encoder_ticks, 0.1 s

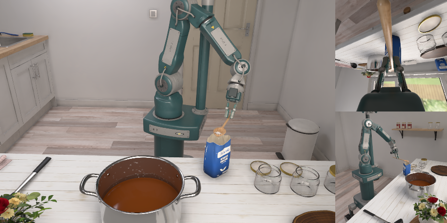R joints -73 6 129 -46 50 113, 234 323 172, 55 -8 -83, 14 99 -1, 9. Base. Camera 1251 371 647, -87 -26 -42, -30 96 1
1218,2112,3520,1522,2613,3336,9,0,0,2048

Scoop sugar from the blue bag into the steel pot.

1214,2111,3520,1512,2618,3346,0,0,0,2048
